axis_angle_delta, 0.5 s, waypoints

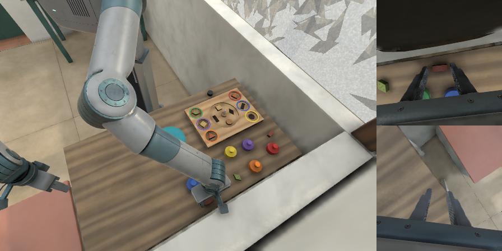R 656 73 100, 0 0 -100, -5 -100 0, 38. L 561 629 32, 13 11 -98, 65 -76 0, 56. Base. Camera 681 547 804, -49 -9 -87, -23 97 3

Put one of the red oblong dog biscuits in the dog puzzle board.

right position: 0.0 0.0 0.0
left position: -0.1 -0.1 -1.0; rotation: 0.03 0.00 1.00 1.0
base: 0.0 0.0 0.0
